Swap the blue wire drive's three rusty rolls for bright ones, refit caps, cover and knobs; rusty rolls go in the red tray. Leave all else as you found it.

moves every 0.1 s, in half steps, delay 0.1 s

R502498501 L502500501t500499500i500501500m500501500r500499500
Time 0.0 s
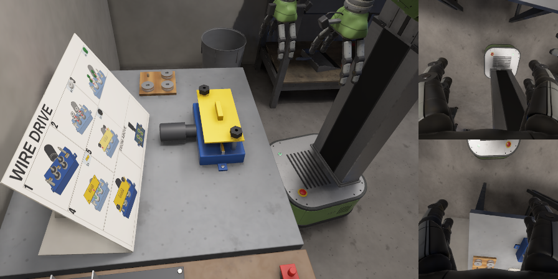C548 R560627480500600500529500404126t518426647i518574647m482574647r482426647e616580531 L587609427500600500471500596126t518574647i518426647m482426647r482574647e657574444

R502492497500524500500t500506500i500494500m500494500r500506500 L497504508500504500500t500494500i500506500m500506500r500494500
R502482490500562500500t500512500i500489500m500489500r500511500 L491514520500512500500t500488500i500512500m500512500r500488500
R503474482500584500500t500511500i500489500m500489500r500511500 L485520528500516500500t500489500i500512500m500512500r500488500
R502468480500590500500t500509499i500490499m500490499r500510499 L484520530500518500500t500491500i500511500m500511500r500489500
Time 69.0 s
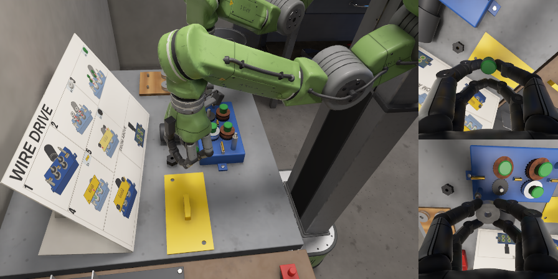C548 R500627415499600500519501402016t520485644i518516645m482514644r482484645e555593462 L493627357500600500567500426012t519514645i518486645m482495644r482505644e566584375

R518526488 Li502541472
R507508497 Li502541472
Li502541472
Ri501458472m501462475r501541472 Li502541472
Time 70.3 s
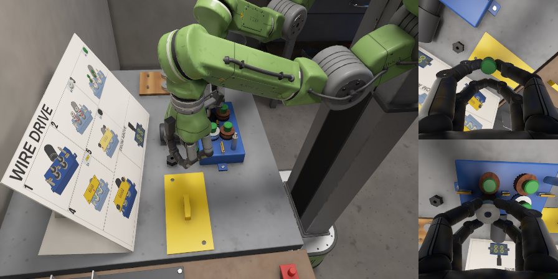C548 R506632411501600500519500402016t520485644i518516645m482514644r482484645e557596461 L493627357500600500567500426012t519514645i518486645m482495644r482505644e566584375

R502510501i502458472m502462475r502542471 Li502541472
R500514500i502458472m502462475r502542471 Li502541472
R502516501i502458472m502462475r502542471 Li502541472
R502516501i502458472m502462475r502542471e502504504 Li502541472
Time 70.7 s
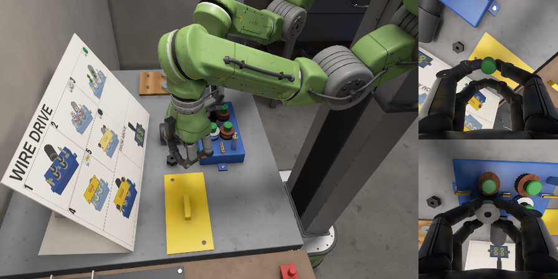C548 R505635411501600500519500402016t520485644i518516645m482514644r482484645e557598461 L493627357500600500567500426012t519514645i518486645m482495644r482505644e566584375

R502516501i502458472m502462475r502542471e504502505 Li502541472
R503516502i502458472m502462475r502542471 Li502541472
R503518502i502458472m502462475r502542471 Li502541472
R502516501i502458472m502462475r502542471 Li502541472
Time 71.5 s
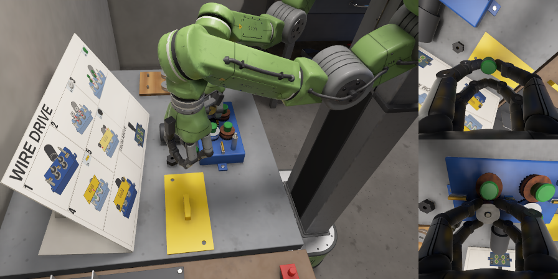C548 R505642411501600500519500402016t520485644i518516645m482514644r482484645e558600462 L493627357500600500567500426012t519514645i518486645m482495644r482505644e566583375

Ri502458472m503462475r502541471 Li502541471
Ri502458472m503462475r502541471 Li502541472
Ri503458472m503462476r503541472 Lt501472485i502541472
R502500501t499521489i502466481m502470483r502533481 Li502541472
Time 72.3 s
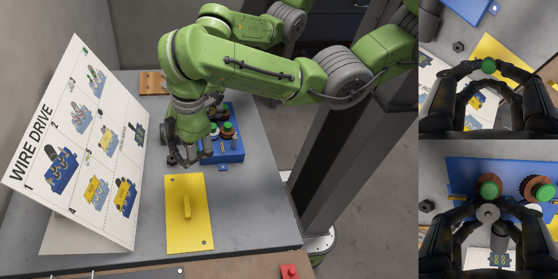C548 R505642411501600500520500402020t520483644i518518646m482517645r482482645e558600462 L493627357500600500567500426012t519515645i518486645m482495644r482505644e566583375

Rt500498500i500501500m500501500r500499500 Li502541472
Rt499495500i500505500m500506500r500494500 Li502541472
Rt499492501i500507500m500509501r500492501 Li502541472
Rt499492501i500507500m500509501r500492501 Li502541472
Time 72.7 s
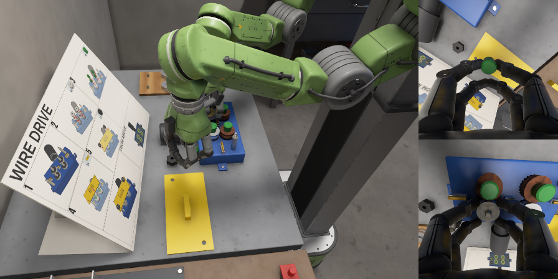C548 R505642411501600500520500402027t519479645i518522646m482520645r482479645e558600462 L493627357500600500567500426012t519515645i518486645m482495644r482505644e566583375

Rt499496502i500504501m500505501r500496501 Li502541472
R502498501i500503501 L502498504i502541472
R502484501i500504502r500498501 L504498515i502541472
R502466501 L508498527i502541472
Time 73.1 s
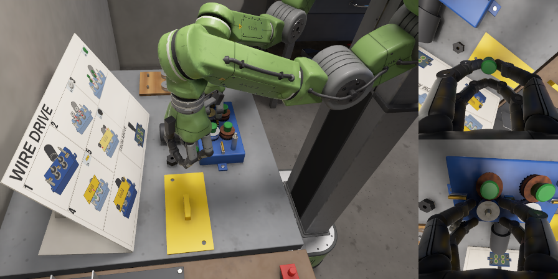C548 R505641411501600501520500402036t518473647i518525646m482527646r482474646e558600462 L493627358500600500567500426012t519515645i518486645m482495644r482505644e566583375

R502452504i500502500 L510498541i502541472
R498446513i500500499 L513500558i502541472
R480448542 L516498582i502541472
R462456576500500500500i500499500 L519498601i502541472
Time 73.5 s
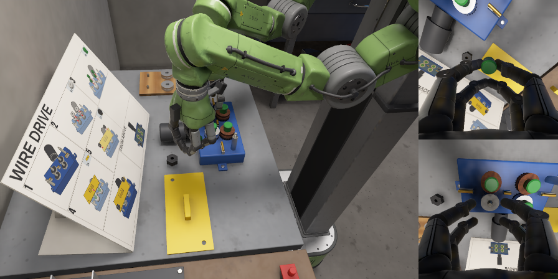C548 R504631412500600500520500402039t518473647i518528646m482527646r482473647e557596462 L495627368500600500567500426012t519515645i518486645m482495644r482505644e569584377

R448470598 L520498614i502541472
R444482607 L520500617i502541472
R442490611 L520500614i502541472
R444492607 L520502607i502541472
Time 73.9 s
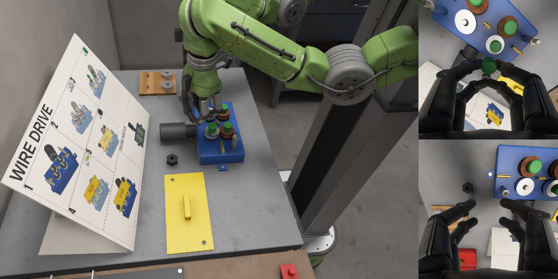C548 R493625434501600499520499402038t518473647i518527647m482527646r482473647e556590467 L500627393500600499567500426012t519515645i518486645m482495644r482505644e573586381

R454492590502502501500 L514514581i502540472
R464492568 L510524549i502540472
R480496539 L507518522i502540472
Re513462506 L504506505i502541472
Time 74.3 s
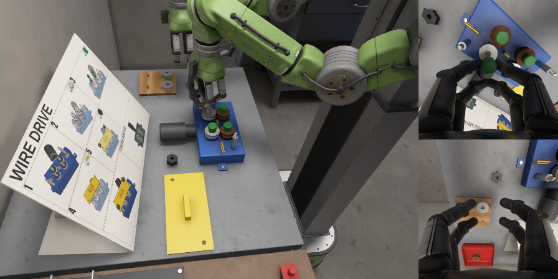C548 R483623452501600499519499402038t518473647i518527647m482527646r482473647e553588471 L502631408500600499567500426012t519515645i518486644m482495644r482505644e572589384

Re517462504 Li502540472
Li502540472
R503498500 Li502540472
Re515462503 Li502540472
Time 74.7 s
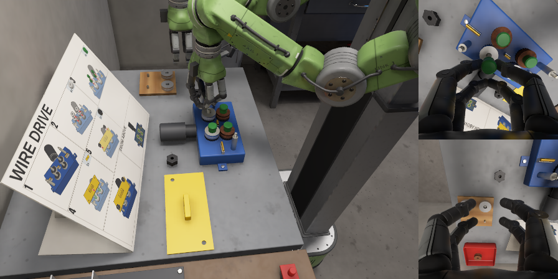C548 R483623452500600500519500402038t518473647i518527647m482527646r482473647e553588472 L502631408500600500567500426012t519515645i518486644m482495644r482505644e573590384

Li502540472
Li502540472
L503502500i502540472
L503510500i502540472
L503516500i502540472
L501518498i502540473
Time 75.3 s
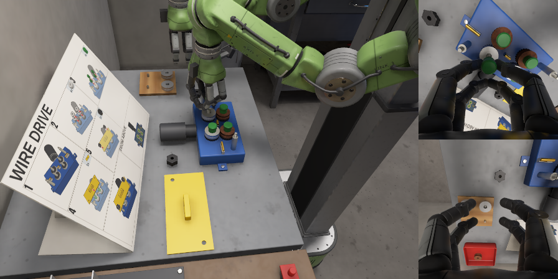C548 R483623452500600500519500402038t518473647i518527647m482527646r482473647e553588472 L502632408500600500567500426012t519515645i518486644m482495644r482505644e573590384

L500516500i502540473
L502516501i502540472
L503516500i502540472
L503516500i502540473
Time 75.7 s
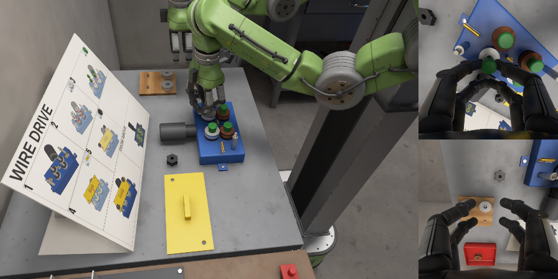C548 R483623452500600500519500402038t518473647i518527647m482527646r482473647e553588472 L502636408500600500567500426012t519515645i518486644m482495644r482505644e573592384

L503514500i502540473
L503512500i502540473
Li502540473
L502502501i502540473
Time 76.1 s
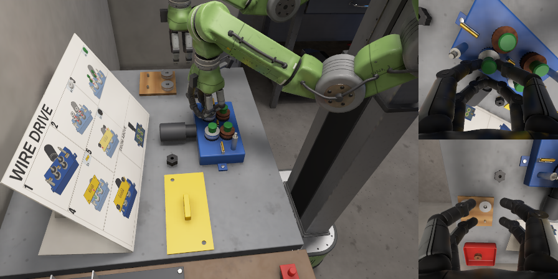C548 R483623452500600500519500402038t518473647i518527647m482527646r482473647e553588472 L502639408500600500567500426012t519515645i518486644m482495644r482505644e574594384

Li502540473
Li502540473
Li502540473
Lt500485493i501523489m500521488r500479488
Lt500499500i500501500m500501500r500499500
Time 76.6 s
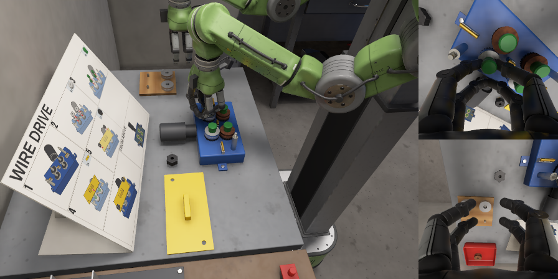C548 R483623452500600500519500402038t518473647i518527647m482527646r482473647e553588472 L502640408500600500567500426012t519515645i518486645m482495644r482505644e574594384

L501500498500498500500t500501500i500499500m500499500r500501500
Lt500501500i500499500m500499500r500501500
Lt500502499i500499499m500499499r500501499
L502500501t500502500i500498500m500498500r500502500
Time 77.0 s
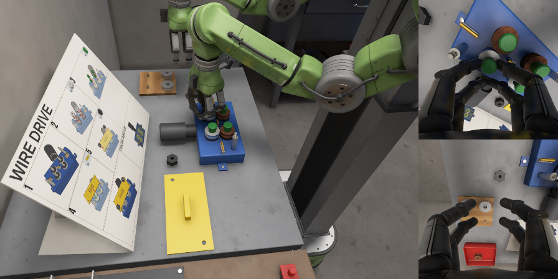C548 R483623452500600500519500402038t518473647i518527647m482527646r482473647e553588472 L502640408500600500567500426017t519517645i518484645m482493645r482507645e574594384

Lt500509501i500492501m500488501r500512501
Lt500511502i500489502m500485502r500515502
L503494500t500512502i500489502m500487502r500513502
L503484500500502500500t500502501i500493501m500492501r500508501
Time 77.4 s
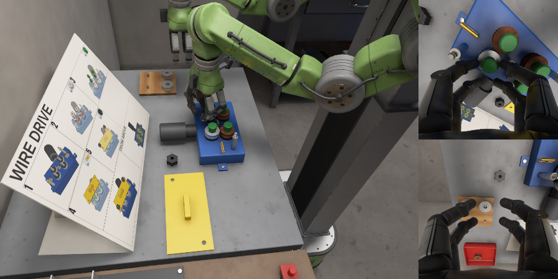C548 R483623452500600500519500402038t518473647i518527647m482527646r482473647e553588472 L502640408500600500568500426034t519527646i518476646m482481646r482518646e574594384

L503472500t500497500i500501500
L503468500t500495500
L497472505m500499500r500501500
L487482515
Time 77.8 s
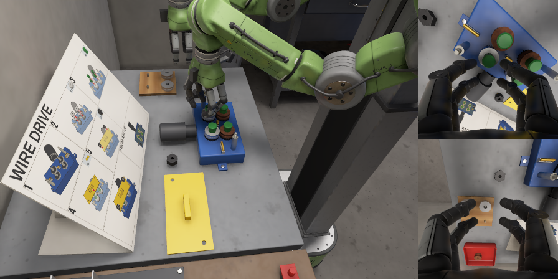C548 R483623452500600500519500402038t518473647i518527647m482527646r482473647e553588472 L502634408500600500567500426035t519525647i518474647m482476647r482524647e573592384

L482492522
L485502521
L490506515
L497510505
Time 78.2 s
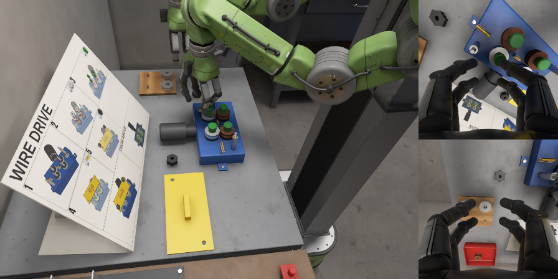C548 R483623452500600500519500402038t518473647i518527647m482527646r482473647e553588472 L499633412500600500567500426033t519525647i518475647m482476647r482524647e569591386

L502514501
L503514500
L504520498
L503528500
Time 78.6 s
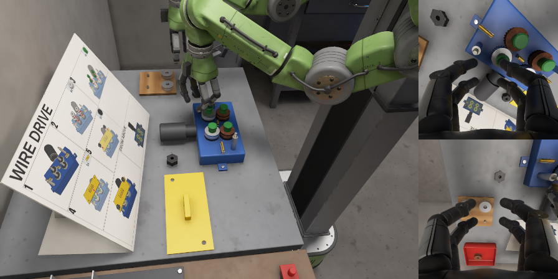C548 R484623452500600500519500402038t518473647i518527647m482527646r482473647e553588472 L498634413500600500567500426033t519525646i518475647m482476647r482524647e568591387

L503528500
L504528498
L501522498
L501508498t500499502
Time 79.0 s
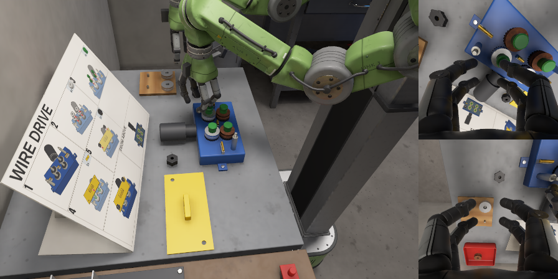C548 R484623452500600500519500402038t518473647i518527647m482527646r482473647e553588472 L498635413502600500567499426034t518525645i518475647m482476647r482524647e567591387

L503496500
L503486500t500499502
L507476497502508504500
L513464492502520504500t500500499
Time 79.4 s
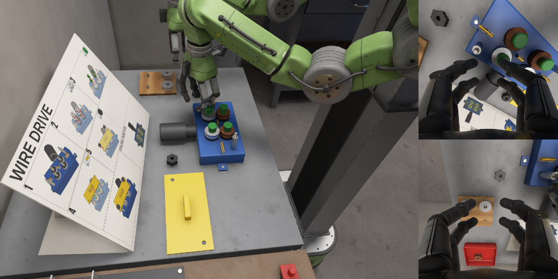C548 R483624452501600500519500402038t518473647i518527647m482527646r482473647e552588472 L498633413501600500566499425033t518524648i518475647m482476647r482524647e567591387

L521468488500544503500
L525482486500574500500
L526494484498592499500
L526500484498598499500
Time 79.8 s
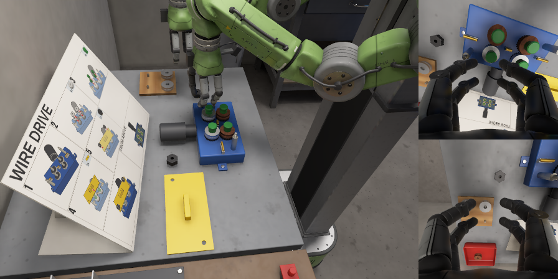C548 R483623452500600500519500402038t518473647i518527647m482527646r482473647e553588472 L502628410500600501530501404033t518524646i518475647m482476647r482524647e571587385

L527502482500600500500
L527502482500600500500
Re500502500 L529500484499600502500e532476489
L530500482499598502500
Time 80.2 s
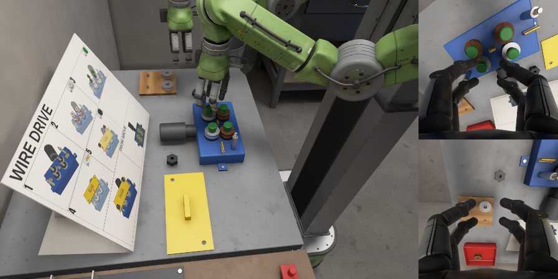C548 R483623452500600500519500402038t518473647i518527647m482527646r482473647e553588472 L508628406500600500456500410033t518524646i518475647m482476647r482524647e578584383

L530500482498598499500
L529502484498600499500
L526502484500600500500e529496491
L526500484500598500500e526506491
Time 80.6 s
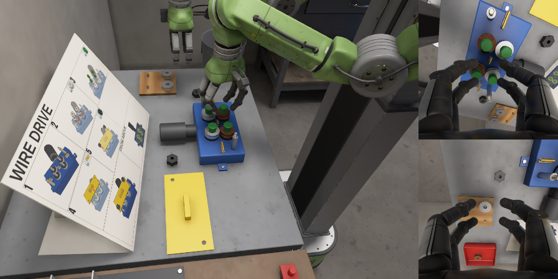C548 R483623452500600500519500402038t518473647i518527647m482527646r482473647e553588472 L514628402500600500406500465033t518524646i518475647m482476647r482524647e585579380

L526500484500598500500e525508493
L526500484498600499500e525500493
L525500486498600499500e523498494
L522500489500600500500e521502495
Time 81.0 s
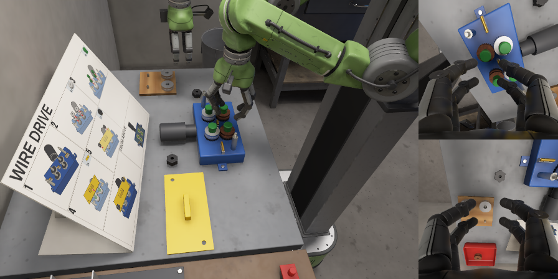C548 R483623452500600500519500402038t518473647i518527647m482527646r482473647e552588472 L519628399500600500408500538033t518524646i518475647m482476647r482524647e591580379

L516502492500576500500e517502497
L508500496500536500500e507500497
L503498500500510500500
hold
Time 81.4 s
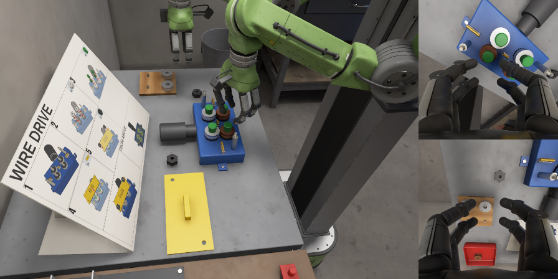C548 R483623452500600500519500402038t518473647i518527647m482527646r482473647e552588472 L521629397500600500433500574033t518524646i518475647m482476647r482524647e595580378

hold
L504508501
L504516501
L503522500
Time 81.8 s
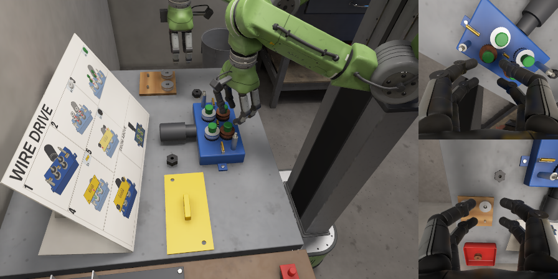C548 R483623452500600500519500402038t518473647i518527647m482527646r482473647e552588472 L522630397500600500433500574033t518524646i518475647m482476647r482524647e595581378

L503528500
L502530501
L502528501
L502522501
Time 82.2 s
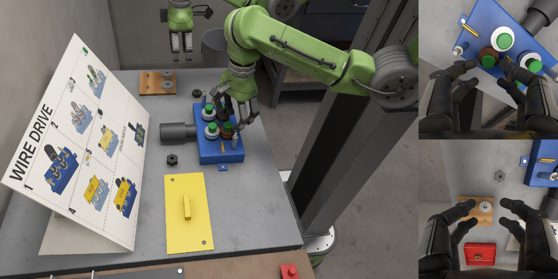C548 R483623452500600500519500402038t518473647i518527647m482527646r482473647e552588472 L522636397500600500433500574033t518524646i518475647m482476647r482524647e595583378

L503518500
hold
hold
hold
